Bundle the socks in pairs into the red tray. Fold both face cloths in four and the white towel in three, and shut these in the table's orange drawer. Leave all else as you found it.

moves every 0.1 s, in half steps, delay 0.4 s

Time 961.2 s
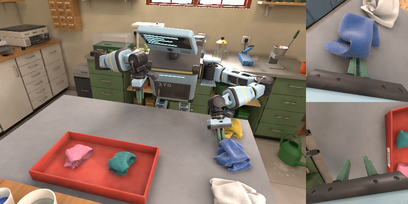C530 R486623463506600499478500402041e429588514 L590661427509576436401499486007e656608489

R494502503495500476500 L474434511509510506500
R496502501495500474500 L473430509509510506500
R496504501495500474500 L473426509508510509500
R494504501495500473500e467528531 L471420510508512511500
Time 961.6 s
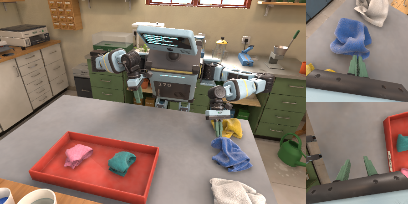C530 R485623463523597495478500402041e421593519 L584648431501581442400496493005e656602489

R494504501492500471500 L469418510508512511500
R494504501492500471500 L469416510508512509500
R496506501494500471500 L469416508506512509500e479464496
R498506500495500473500 L467416508506512509500e479460498
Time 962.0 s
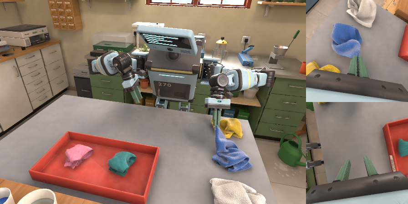C530 R484623463539592491478500402041e416598523 L579634433493584447400491499005e655597489

R498504500495500473500 L469416510505510507500
R498504500493498473500 L468418512503510506500
R498506500493498473503 L466420515503510506500e468484484
R498504500495500474500 L465420517503510506500
